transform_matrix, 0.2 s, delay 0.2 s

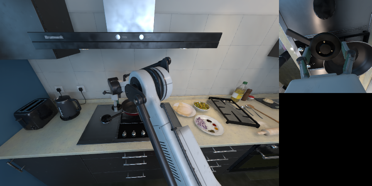R 752 378 174, 0 1 -100, 100 1 0, 94. Base. Camera 70 196 726, 86 -3 -51, -4 -100 0
matrix: -0.011 1.000 0.001 0.752 1.000 0.011 0.009 0.378 0.009 0.001 -1.000 0.174; gripper: 0.094
base: 0.000 0.000 0.000

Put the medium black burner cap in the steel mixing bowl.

matrix: -0.012 1.000 0.000 0.737 1.000 0.012 0.000 0.254 0.000 0.000 -1.000 0.175; gripper: 0.085
